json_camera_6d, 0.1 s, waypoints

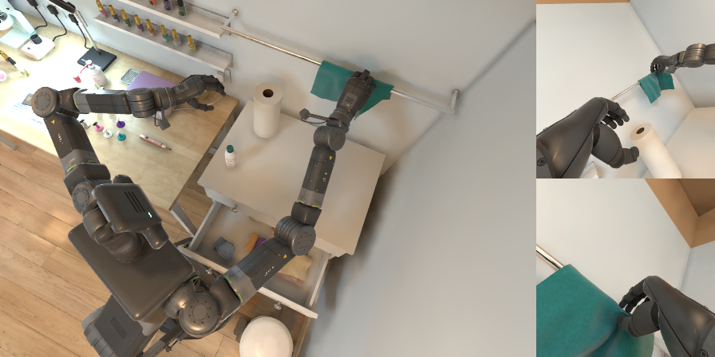R 283 -304 879, 51 -56 65, 19 -67 -72, 12, tips 14 33 125, 21 60 127, 3 60 126, -13 52 122, -27 53 109. L -168 -253 914, 60 9 80, -65 63 42, 48, tips 15 -15 124, 21 -78 126, 4 -79 126, -12 -79 122, -28 -81 109. Base. Camera 1397, 5 -41 -91
{"right": {"position": [0.283, -0.304, 0.879], "rotation": [-0.841, -0.489, 0.230, 0.190, -0.666, -0.721], "gripper": 0.012, "thumb": [0.014, 0.033, 0.125], "index": [0.021, 0.060, 0.127], "middle": [0.003, 0.060, 0.126], "ring": [-0.013, 0.052, 0.122], "little": [-0.027, 0.053, 0.109]}, "left": {"position": [-0.168, -0.253, 0.914], "rotation": [0.463, 0.772, -0.437, -0.653, 0.630, 0.420], "gripper": 0.048, "thumb": [0.015, -0.015, 0.124], "index": [0.021, -0.078, 0.126], "middle": [0.004, -0.079, 0.126], "ring": [-0.012, -0.079, 0.122], "little": [-0.028, -0.081, 0.109]}, "base": [0.000, 0.000, 0.000]}

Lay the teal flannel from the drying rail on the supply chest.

{"right": {"position": [0.266, -0.313, 0.886], "rotation": [-0.839, -0.494, 0.227, 0.195, -0.663, -0.723], "gripper": 0.001, "thumb": [0.016, 0.041, 0.123], "index": [0.020, 0.053, 0.125], "middle": [0.004, 0.056, 0.125], "ring": [-0.012, 0.051, 0.122], "little": [-0.027, 0.054, 0.109]}, "left": {"position": [-0.168, -0.254, 0.915], "rotation": [0.462, 0.771, -0.438, -0.653, 0.630, 0.420], "gripper": 0.048, "thumb": [0.015, -0.016, 0.124], "index": [0.021, -0.078, 0.126], "middle": [0.004, -0.079, 0.126], "ring": [-0.013, -0.079, 0.122], "little": [-0.028, -0.081, 0.109]}, "base": [0.000, 0.000, 0.000]}
